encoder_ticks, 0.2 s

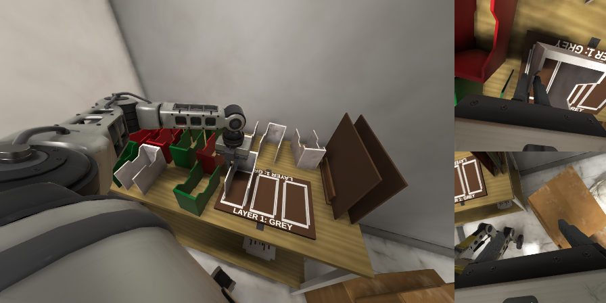R joints 114 114 -85 140 -78 92 -172, 267 -363 289, 37 14 -92, 36 -93 0, 110. L joints 65 59 -78 106 76 -84 67, 417 270 87, -1 -1 -100, 35 -94 1, 14. Torso joints 363. Base. Head 38 43. Camera 105 51 521, 58 45 -68, 62 -79 0
3342,3347,1084,3646,1164,3090,86,110,2793,2716,1156,3250,2913,1090,2809,14,363,0,0,2048,2481,2538

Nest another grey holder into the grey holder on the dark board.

3342,3347,1084,3646,1164,3090,86,110,2823,2725,1179,3268,2943,1047,2813,14,363,0,0,2048,2481,2538
